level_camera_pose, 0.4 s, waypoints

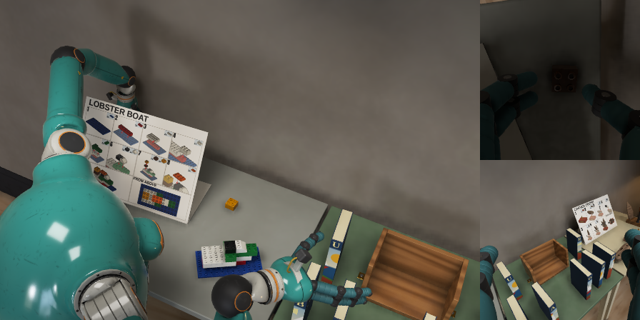R 239 903 691, 86 21 47, 47 4 -88, 126, tips 0 -75 146, 12 74 147, -12 74 147. L -315 1384 1625, -3 100 5, 59 -3 81, 46, tips 0 32 145, 12 -31 147, -12 -31 146. Base. Camera 1439, 4 68 73, 100 -6 0
R560726423586521547547504412126t500500500i500500500m500500500 L421846656497600505559497581046t500500500i500500500m500500500 B500500500

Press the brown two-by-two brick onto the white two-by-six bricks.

L423853658494600499559504581037t500495500i500505500m500505500
